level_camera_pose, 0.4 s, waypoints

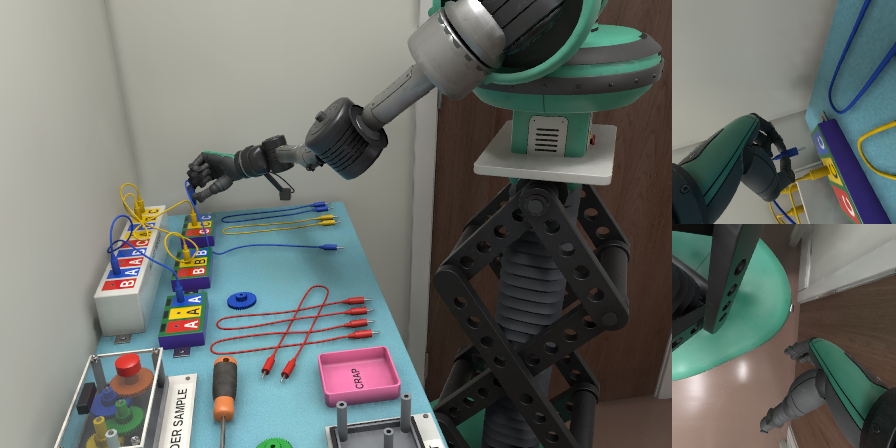R 457 869 1138, 64 73 -24, -63 68 37, 96, tips 15 -12 123, 21 106 124, 4 106 125, -13 107 122, -28 104 102. L -328 440 1109, -80 44 -41, 48 5 -88, 1, tips 18 -34 106, 19 -55 108, 7 -45 62, -10 -43 56, -22 -42 51. Base. Camera 1319, -1 42 91, 100 3 0
R614717535564573476437568537096t500500500i500500500m500500500r500500500l500500500 L418610527420544459548505412001t500500500i500500500m500500500r500500500l500500500 B500500500

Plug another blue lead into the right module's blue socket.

L418612527420543459548505412000t499501499i501503498m500501502r500500501l501500501
